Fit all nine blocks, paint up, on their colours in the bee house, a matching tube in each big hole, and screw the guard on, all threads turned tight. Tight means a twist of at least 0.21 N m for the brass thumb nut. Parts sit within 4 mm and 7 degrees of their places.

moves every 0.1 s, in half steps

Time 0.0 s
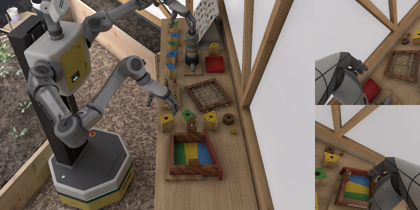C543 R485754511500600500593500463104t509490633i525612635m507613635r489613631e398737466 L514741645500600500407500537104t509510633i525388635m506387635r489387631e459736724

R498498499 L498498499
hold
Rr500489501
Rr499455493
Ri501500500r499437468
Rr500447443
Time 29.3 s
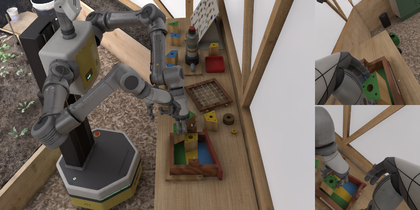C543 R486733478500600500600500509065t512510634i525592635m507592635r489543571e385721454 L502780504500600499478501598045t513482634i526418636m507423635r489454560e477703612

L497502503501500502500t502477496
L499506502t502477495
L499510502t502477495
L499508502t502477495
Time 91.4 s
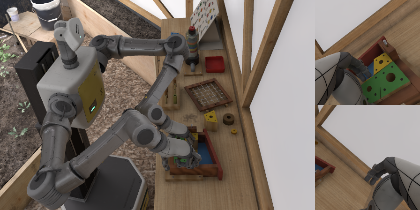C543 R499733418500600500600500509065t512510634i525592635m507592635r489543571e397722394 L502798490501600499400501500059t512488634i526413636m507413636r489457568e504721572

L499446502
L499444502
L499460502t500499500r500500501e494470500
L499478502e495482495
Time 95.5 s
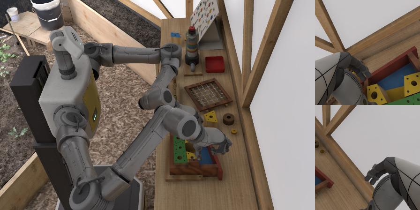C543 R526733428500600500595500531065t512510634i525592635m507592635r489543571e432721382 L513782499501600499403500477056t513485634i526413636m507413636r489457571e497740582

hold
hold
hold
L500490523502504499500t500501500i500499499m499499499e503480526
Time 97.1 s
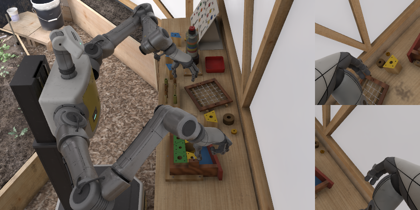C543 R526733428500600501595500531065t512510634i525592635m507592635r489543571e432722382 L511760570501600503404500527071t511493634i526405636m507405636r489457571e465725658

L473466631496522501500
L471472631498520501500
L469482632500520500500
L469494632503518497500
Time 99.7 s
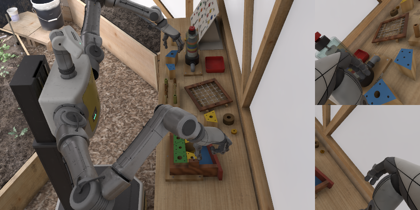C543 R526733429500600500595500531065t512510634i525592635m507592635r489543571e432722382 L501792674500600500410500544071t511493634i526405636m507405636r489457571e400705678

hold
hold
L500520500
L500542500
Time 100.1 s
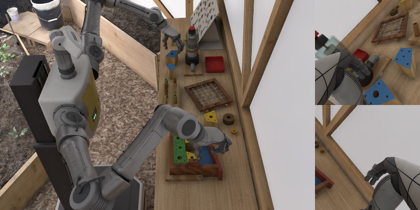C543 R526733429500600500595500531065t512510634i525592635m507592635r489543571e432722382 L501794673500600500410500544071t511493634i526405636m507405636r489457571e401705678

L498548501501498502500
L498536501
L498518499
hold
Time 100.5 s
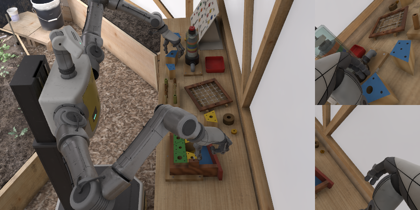C543 R526733429500600500595500531065t512510634i525592635m507592635r489543571e432722382 L501801674499600500410500543071t511493634i526405636m507405636r489457571e404708679

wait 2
Lt500498500i500501500m500502500
Lt501495500i500504500m500505500
Lm500505500
Lt501495500i500505500m500505500
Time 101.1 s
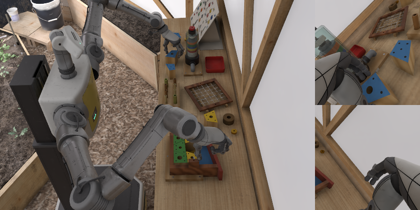C543 R526733429500600500595500531065t512510634i525592635m507592635r489543571e432722382 L501801674500600500410500543064t512489634i526409636m507409636r489457571e404708679

Lt501495500i500505500m500505500
Li500505500m500505500
Lt501496500i500505500m500505500
Lt501496500i500505500m500506500
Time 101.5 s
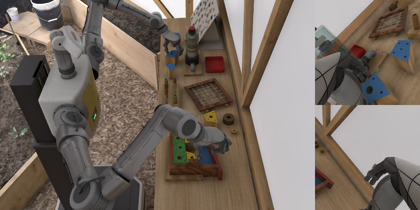C543 R526733429500600500595500531065t512510634i525592635m507592635r489543571e432722382 L501801674500600500410500543054t513485634i526415636m507415636r489457571e404708679

Lt500501500i500505500m500506500
Li500506500m500506500
Li500506500m500506500
Li500502500m500506500
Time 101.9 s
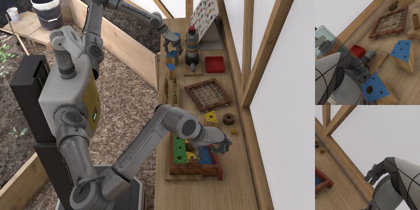C543 R526733429500600500595500531065t512510634i525592635m507592635r489543571e432722382 L501801673500600500410500543048t513486634i526421636m507423636r489457571e404708679

Li499500500m500506500
Lt500497500i499502499m500501499
Lt501488499i499506499m500503498r500500499
Lt502480497i499510498m500507497r500500497
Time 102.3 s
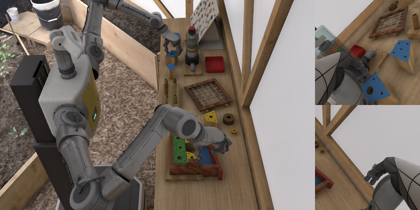C543 R526733429500600500595500531065t512510634i525592635m507592635r489543571e432722382 L501801674500600500410500543045t513485634i525423635m507425635r489457571e404708679

Lt502476496i499511498m499510496
Lt501478497i499511498r500500497
L498498499t501477496i499513497m499512496r500500497
Lt501477496m500511497r500500497
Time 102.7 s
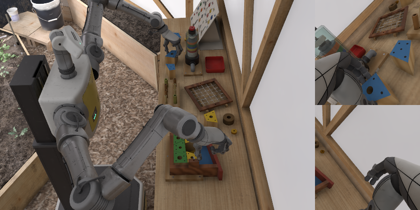C543 R526733429500600500595500531065t512510634i525592635m507592635r489543571e432722382 L501801673500600500410500543043t513484634i525423635m506426635r489457567e404708679

Lt501477496r500500497
L498494499t501477496r500499497
L498476499t501477496r500499497
L499450498t501477496r500499497
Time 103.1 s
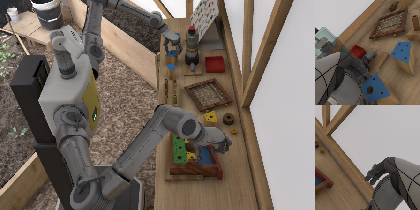C543 R526733429500600500595500531065t512510634i525592635m507592635r489543571e432722382 L501798674499600500410499543043t513484634i526423635m507426635r489456563e403707679

L500422492499502498500t501477496
L500408479500504500500t501477496r500499498
L503416453500508500500t501477496
L509436429500514500500t501477496r500498499
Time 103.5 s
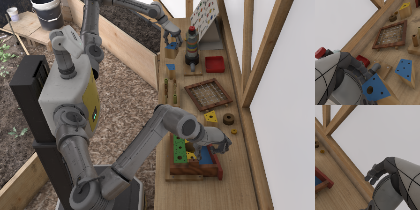C543 R525733429500600500595500531065t512510634i525592635m507592635r489543571e432722382 L502783669500600500411500546043t513484634i526423635m507426635r489455561e398703677

L512458403500518500500t501477496
L514470384500522500500t501477496
L516476373500524500500t501477496
L515476371498524501500t501477496
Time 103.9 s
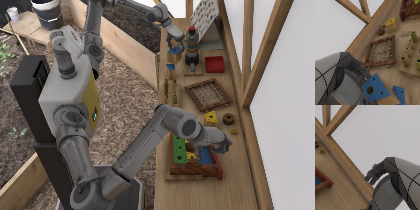C543 R526733429500600500595500531065t512510634i525592635m507592635r489543571e432722382 L506776643500600501420499561043t513484634i526423635m507426635r489453560e402705678

L515476371498524501500t501477496
L516476373498524501500t501477496
L516476373498524499500t501477496e577532499
L516476373498524499500t501477496e584532495
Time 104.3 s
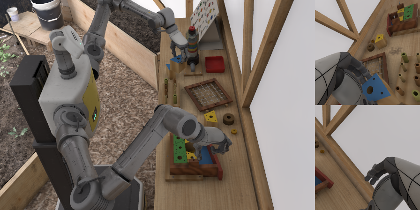C543 R526733429500600500595500531065t512510634i525592635m507592635r489543571e432722382 L509771617500600501432499573043t513484634i526423635m507426635r489453560e415711679

L516476373500524500500t501477496e594532488
L514480373500524500500t501477496e602532479
L516480373498524501500t501477496
L516480373498524499500t501477496
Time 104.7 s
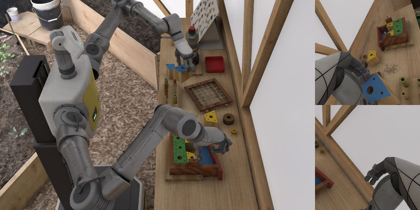C543 R526733429500600500595500531065t512510634i525592635m507592635r489543571e432722382 L513768593499600501444499583043t513484634i526423635m507426635r489453560e436717675

L516482373498524499500t501477496
L514484373499522498500t501477496
L514486373500522500500t501477496e610518427
L516486373498524501500t501477496e605514418
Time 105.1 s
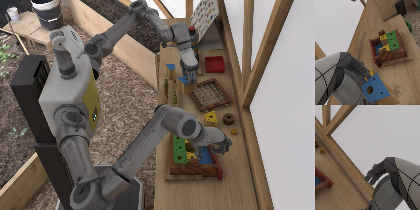C543 R526733428500600500595500531065t512510634i525592635m507592635r489543571e432722382 L517764563499600501460499592043t513484634i526423635m507426635r489453560e459722662

L516488373498524501500t501477496e597510412
L516492373498524499500t501477496
L514492373499524498500t501477496
L514494375499524498500t501477496
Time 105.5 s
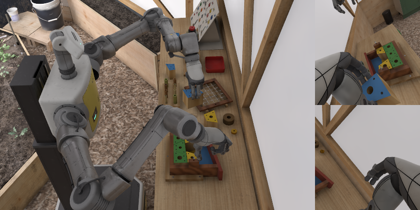C543 R526733428500600500595500531065t512510634i525592635m507592635r489543571e432722382 L521763536499600501477498597043t513484634i526423635m507426635r489453560e478724642

L516494375498524499500t501477496
L516496375498524499500t501477496e560506381
L516496375498524499500t501477496e550504377
L516494375498522499500t501477496e542500369
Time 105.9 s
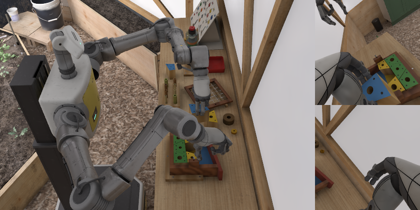C543 R526733428500600500595500531065t512510634i525592635m507592635r489543571e432721382 L524763509499600501495499600043t513484634i526423635m507426635r489453560e491725618

L517496377498522499500t501477496
L515496377499522498500t501477496
L516496383498522499500t501477496
L513500392498520499500t501477496
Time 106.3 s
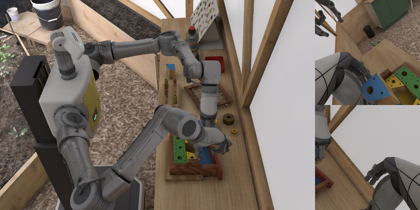C543 R526733428500600500595500531065t512510634i525592635m507592635r489543571e432722382 L528762484498600501511499599043t513484634i526423635m507426635r489453560e496725589

L512520418498516499500t501477496
L507538446498512499500t501477496e494518429
L505546476t501477496e496524466
L503540495t501477496
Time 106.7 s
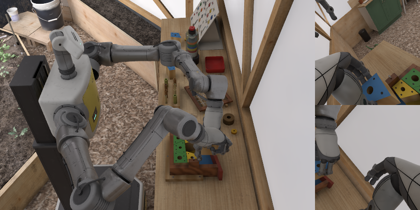C543 R526733428500600500595500531065t512510634i525592635m507592635r489543571e432721382 L530770473499600501518499598043t513484634i526423635m507426635r489453560e496729573

L501526502499500498500t501477496
Lt501477496
Lt501477496
Lt501477496
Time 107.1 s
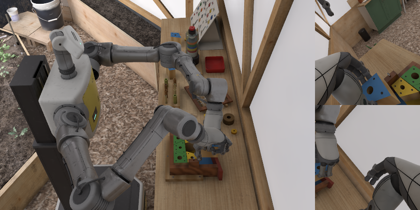C543 R526733428500600500595500531065t512510634i525592635m507592635r489543571e432721382 L530773473499600501519499598043t513484634i526423635m507426635r489453560e496731573

Lt501477496
Lt501477496
L497496505t501477496
L498496507t501477496
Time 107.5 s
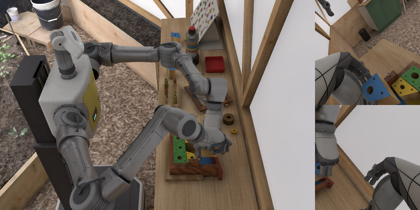C543 R526733428500600500595500531065t512510634i525592635m507592635r489543571e432721382 L530773473499600501519499598043t513484634i526423635m507426635r489453560e496731573

Lt501477496
Lt501477496
Lt501477496
Lt501477496
L495498504499498498500t501477496
L492500502t501477496m499510497
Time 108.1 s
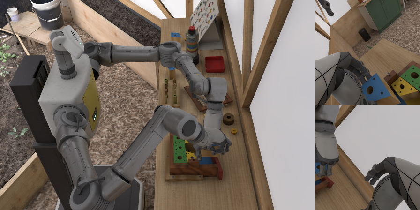C543 R526733428500600500595500531065t512510634i525592635m507592635r489543571e432721382 L530773473500600501518499598043t513484634i526423635m507426635r489453560e496731574

L490504503498498499500t501477496
L494512502498498499500t501477496
L497522503t501477496m500510497
L499528502t500477496
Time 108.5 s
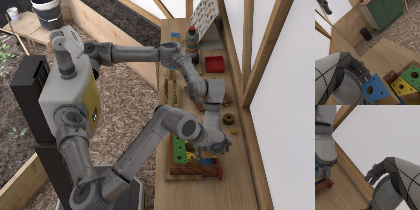C543 R526733428500600500595500531065t512510634i525592635m507592635r489543571e432721382 L529775473500600500517500599043t513484634i526423635m507426635r489453560e496733576

L497532503t500477496
L497530503t500477496
L497522503t500477496
L494510502t500477496
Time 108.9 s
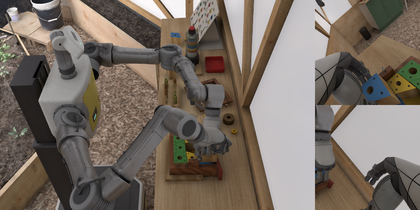C543 R526733428500600500595500531065t512510634i525592635m507592635r489543571e432721382 L529782473500600500517500599043t513484634i526423635m507426636r489453560e496737576

L492504500t500477496
L494502502t500477496
L497504503t500477496
L497506503t500477496
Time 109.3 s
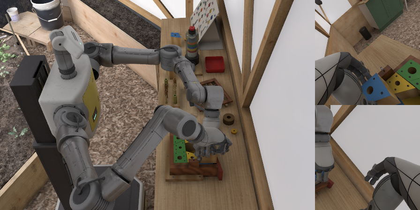C543 R526733428500600500595500531065t512510634i525592635m507592635r489543571e432721382 L529783473500600500517500599043t513484634i526423635m507426636r489453560e496738576

L496506501t500477496
L498506501t500477496
L499506502t500477496
Lt500477496
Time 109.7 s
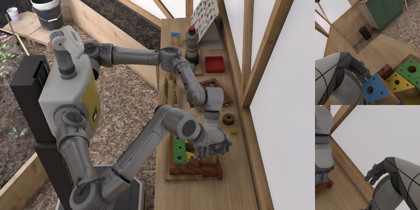C543 R526733428500600500595500531065t512510634i525592635m507592635r489543571e432721382 L529785473500600500517500599043t513484634i526423635m507426636r489453560e496739576

L497498503t500477496
Lt500477496
Lt500477496
Lt500477496
Lt500477496
Lt500477496
L496498501t500477496
Lt500477496
Lt500477496
Lt500477496
L497498503t500477496
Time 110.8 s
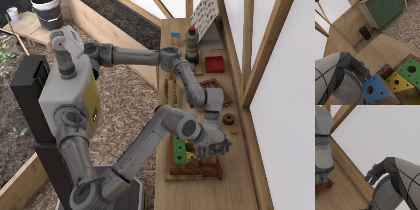C543 R526733428500600500595500531065t512510634i525592635m507592635r489543571e432721382 L528786473500600500517500599043t513484634i526423635m507426636r489453560e496739576

L497514503t500477496
L499532502t500477496e498514494
L498542501t500477496
L500542500t500477496
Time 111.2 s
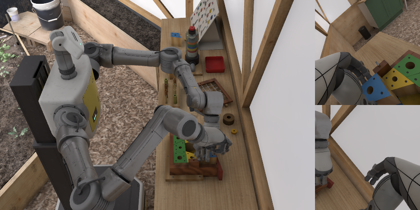C543 R526733428500600500595500531065t512510634i525592635m507592635r489543571e432722382 L528791473500600500517500599043t513484634i526423635m507426636r489453560e496742576

L498536501t500477496
L499526502t500477496
L499514502t500477496
Lt500477496
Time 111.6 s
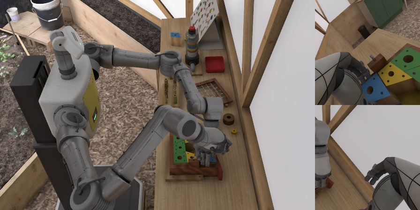C543 R526733428500600500595500531065t512510634i525592635m507592635r489543571e432721382 L529798473500600500517500599043t513484634i526423635m507426636r489453560e496746576

Lt500477496
Lt500477496
Lt500481497i499510498m499508498
Lt500493499i500504499m500503499
Lt500501500i500499500m500499500
hold
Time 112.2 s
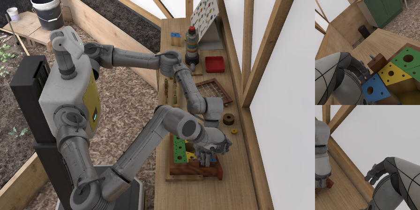C543 R526733428500600500595500531065t512510634i525592635m507592635r489543571e432721382 L529798473500600500517500599046t513486634i526422635m507425636r489453560e496746576

Li500499500m500499500
Lt500500499i500499500m500499500
Lt500502500i500497500m500497500
Lt499504500i500494500m500492500r500501503
Lt500502500i500494500m500490500r500502506
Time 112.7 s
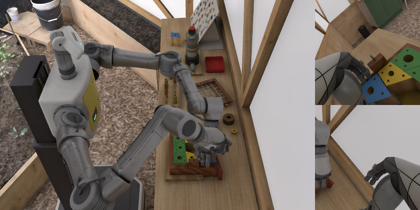C543 R526733428500600500595500531065t512510634i525592635m507592635r489543571e432721382 L529798473500600500517500599052t512488634i526419635m507421636r489454561e496746575

Lt500499500m500493500r500503507
L497496503t500497500r500502507
L497476503t501496500r500501505
L499454502
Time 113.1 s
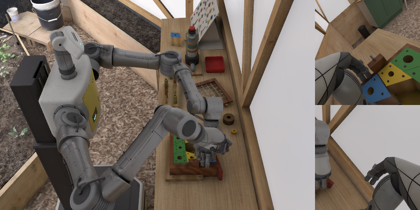C543 R526733428500600500595500531065t512510634i525592635m507592635r489543571e432722382 L529797473500600500517500599056t513486634i526415635m507414636r489457570e496745576

L499444502t500497500
L497448503r500500501
L497466503
hold
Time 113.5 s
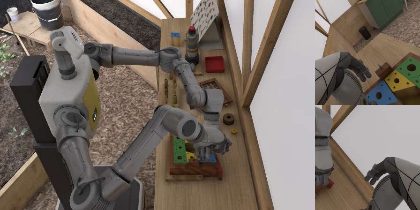C543 R526733428500600500595500531065t512510634i525592635m507592635r489543571e432721382 L529787473501600500517500599053t513484634i526415635m507414636r489457571e496740576

hold
hold
hold
L501498518500492500500t500502500i500498500m500499500
L505498538500482500500t499505500i500495500m500495500e504492543
